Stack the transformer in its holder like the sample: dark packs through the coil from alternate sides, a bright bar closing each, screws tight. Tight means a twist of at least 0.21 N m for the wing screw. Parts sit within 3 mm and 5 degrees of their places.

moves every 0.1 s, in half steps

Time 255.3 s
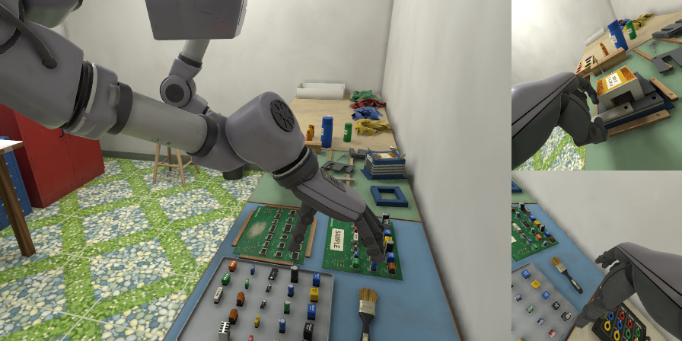C523 R527578359500600500600500499096t515488623i526605624m505606625r484606622l460602603e438496322 L521621549512597522489523403014t515474608i523433609m505457574r489460566l473462559e441543506

L482502504492490495500t500496500i499505500
L469504509486484490500t500496500
L460504513483480487500t500497500i499505500
L454504513482476485500i500505500
L453506511480474486500t500498500i500505500
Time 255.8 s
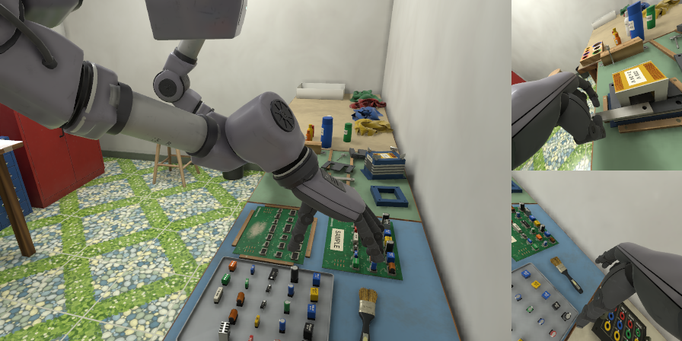C523 R527578359500600500600500499096t515488623i526605624m505606625r484606622l460602603e438496322 L513622551519597511506510401005t515469608i522440610m505457574r489460566l473462559e435539511

L453506511480476486500t500497500i500505500
L459508511483480487500t500497500i500505500
L475516507488486491500t500496500i500505500
L492524503492492496500t500496500i500505500
L512522498t500496500
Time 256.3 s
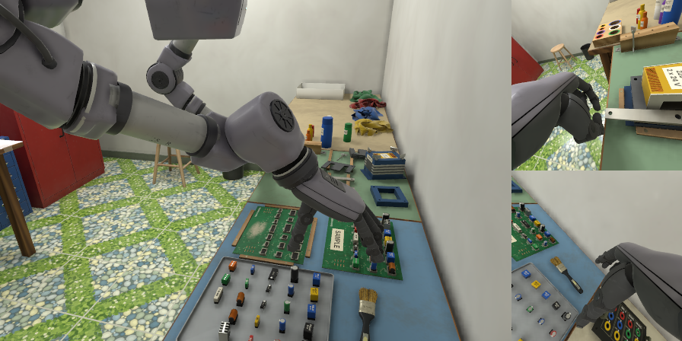C523 R527578359500600500600500499096t515488623i526605624m505606625r484606622l460602603e438496322 L505626553527596501523495403000t515465608i521448610m505457574r489460566l473462559e430535516

L525512493t500496500
L534504490t500496500i500501500
L539502490t500496500
L539500490t500498500
L537500491t501498498i500504498m500500499r500500499l500500499
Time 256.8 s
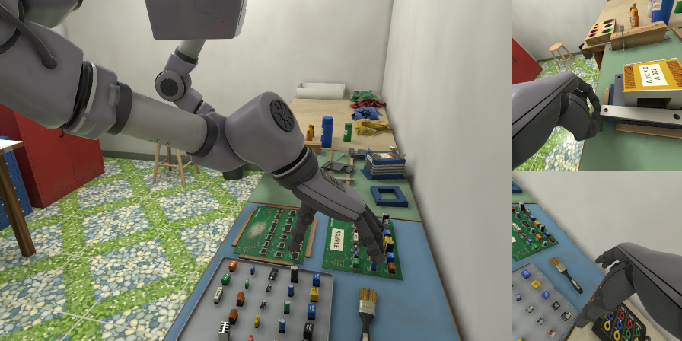C523 R527578359500600500600500499096t515488623i526605624m505606625r484606622l460602603e437496322 L514627551527596501523495403000t515460609i521449610m505457574r489460566l473462559e437540513

L527500492t501498498m500500497r500500497l500500498
L518500496i500503498l500500497
Lm500500497r500500497
Lm500500497r500499498l500499498
L502498499r500499498
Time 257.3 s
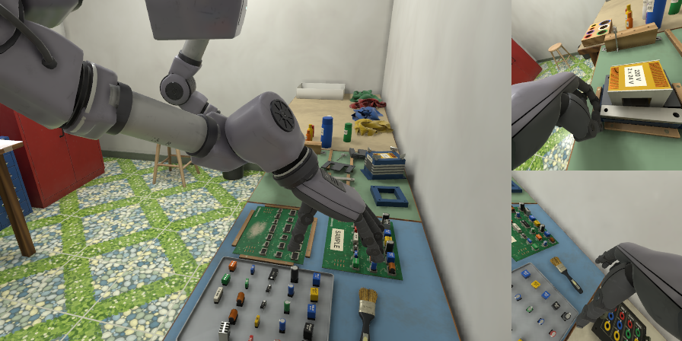C523 R527578359500600500600500499096t515488623i526605624m505606625r484606622l460602603e438496322 L518628550527596501523495403000t515460608i521450609m505457570r489460563l473462556e440542512

Ll500499499
L498498501r500500499
L491490503t501495498i500505497m500499499r500500499l500500499
L482480504t501496499i500504498m500499498r500499498l500500498
L484476504t501495498i500504497m500500497r500499497
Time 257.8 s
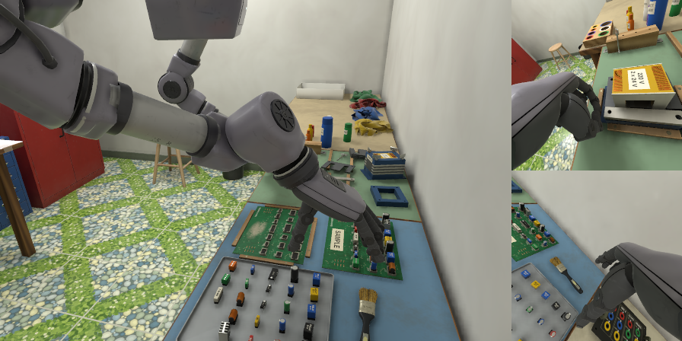C523 R527578359500600500600500499096t515488623i526605624m505606625r484606622l460602603e438496322 L516625550527596501523495403000t515460608i521451609m505456568r488459560l473461554e437540513

L492476503i500505497m500500497l500499498
Lt501494497m500500497r500499497l500499498
L500496500i500506496
Lm500499498l500499498
Lt501499499i500502499m500499498r500499499
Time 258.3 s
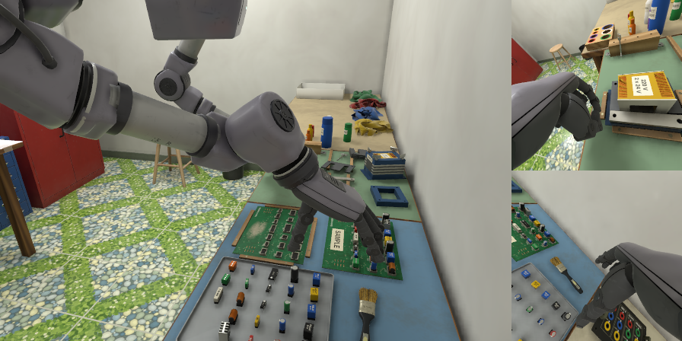C523 R527578359500600500600500499096t515488623i526605624m505606625r484606622l460602603e438496322 L515622550527596501523495403000t515459608i521451609m505455563r488457556l472460551e435539513

Li500501500m500499500r500500501l500500499
Lt501503502i500496505m500500501l500500501
Lt500514512i502477516m500501504r500501502l500501501
Lt498534517i504457517m500500506r500502504l500501503
Lt500545513i504452509m500499507r500503507l501502505
Lt501535504i503469500m500500506r500502507l501502507
